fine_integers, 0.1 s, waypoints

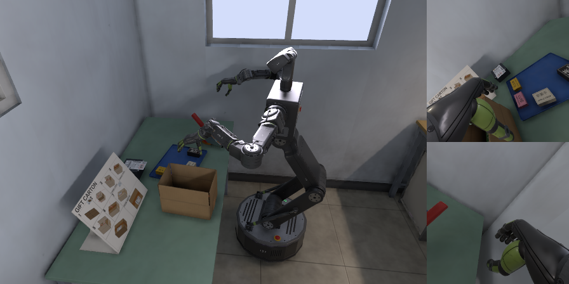R 477 -285 297, 37 1 -93, 93 0 37, 50, tips 15 14 125, 21 80 126, 4 79 125, -12 80 122, -27 81 110. L 448 362 238, 12 1 -99, -99 -7 -12, 96, tips 15 10 124, 21 -104 125, 4 -104 125, -13 -104 122, -28 -102 104. Base. Camera -111 1527 1177, 28 -77 -57, -94 -33 -1
47716,-28477,29650,20151,20165,3978,4997,1479,1445,12456,2069,7981,12561,362,7903,12523,-1233,7968,12175,-2718,8143,10959,44843,36195,23807,-22333,20768,-1291,9600,1481,1024,12357,2078,-10372,12489,381,-10394,12503,-1275,-10412,12177,-2790,-10164,10378,0,0,0

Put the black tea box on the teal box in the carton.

47718,-28482,29640,20075,20277,3977,5094,1489,1442,12457,2059,8071,12558,384,7988,12530,-1236,7951,12173,-2716,8147,10957,46417,33724,23732,-22446,20501,-1421,9600,1485,1036,12361,2074,-10374,12513,380,-10468,12510,-1270,-10368,12171,-2831,-10339,10339,-5,13,0
